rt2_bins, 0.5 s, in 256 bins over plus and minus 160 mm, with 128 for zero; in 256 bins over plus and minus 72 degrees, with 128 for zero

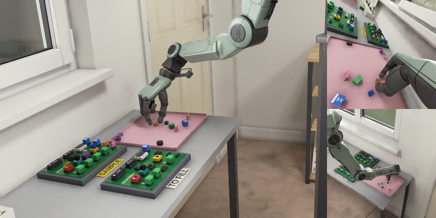R 581 148 31, 1 3 -100, 24 97 3, 9, tips 19 37 148, 21 76 150, 8 53 89, -14 49 80. Camera -623 1045 576, 75 -58 -32, -64 -77 -9

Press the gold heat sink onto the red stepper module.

0 129 128 123 128 128 128 255 128 133 128 128 124 128 128 128 128 128 128 128
